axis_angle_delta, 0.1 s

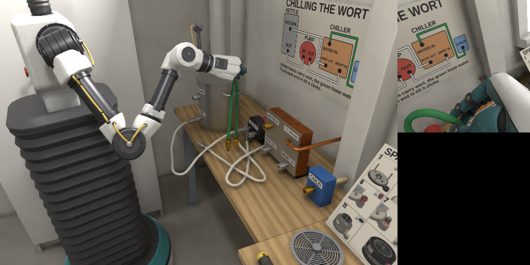R 534 -325 403, 69 44 -57, 58 -81 9, 5, tips 17 32 126, 26 52 126, 7 52 127, -10 43 55, -22 42 51. Base. Camera -20 -1105 726, 38 77 -51, 88 -47 -5

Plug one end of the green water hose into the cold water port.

position: 0.0 0.0 0.0; gripper: 0.0; thumb: 0.3 4.2 -2.0; index: -0.9 -2.2 -1.0; middle: -0.3 -1.9 -1.2; ring: -0.1 -0.1 0.0; little: 0.0 0.0 0.0
base: 0.0 0.0 0.0
